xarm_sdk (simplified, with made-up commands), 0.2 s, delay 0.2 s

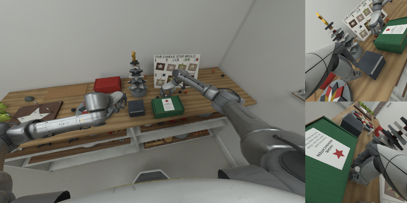R 712 -184 49, 0 0 -100, 8 100 0, 19, tips 15 29 134, 25 65 136, 7 64 135, -11 59 131. L 552 130 176, 13 -6 -99, -89 43 -14, 5, tips 16 -36 134, 17 -66 136, 7 -47 81, -11 -43 71. Base. Head -6 50. Camera 133 -8 697, 64 -7 -77, -11 -99 0
right.set_servo_cartesian([712.2, -183.8, 49.2, -179.8, -0.1, 175.3])
right.set_gripper_position(154)
right.move_thumb(15.1, 29.4, 134.5)
right.move_index(25.4, 64.7, 136.0)
right.move_middle(6.6, 64.1, 135.4)
right.move_ring(-11.4, 58.8, 131.3)
left.set_servo_cartesian([552.3, 129.7, 175.7, -172.0, -0.2, -115.5])
left.set_gripper_position(38)
left.move_thumb(16.1, -35.7, 134.1)
left.move_index(16.9, -65.7, 135.5)
left.move_middle(6.8, -47.2, 80.7)
left.move_ring(-10.7, -43.4, 71.0)
base.move(0.0, 0.0, 0.0)
head.move(-6.3, 50.0)

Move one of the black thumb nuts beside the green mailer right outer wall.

right.set_servo_cartesian([712.3, -183.7, 49.5, -179.8, -0.1, 175.3])
right.set_gripper_position(338)
right.move_thumb(14.1, 21.4, 134.5)
right.move_index(25.4, 78.5, 136.0)
right.move_middle(6.7, 77.9, 135.4)
right.move_ring(-11.4, 77.6, 131.2)
left.set_servo_cartesian([552.1, 130.0, 175.8, -171.9, -0.2, -115.5])
left.set_gripper_position(36)
left.move_thumb(15.8, -35.8, 134.1)
left.move_index(16.8, -65.6, 135.5)
left.move_middle(6.8, -47.3, 80.7)
left.move_ring(-10.7, -43.4, 71.1)
base.move(0.0, -0.1, 0.0)
head.move(-6.3, 49.9)
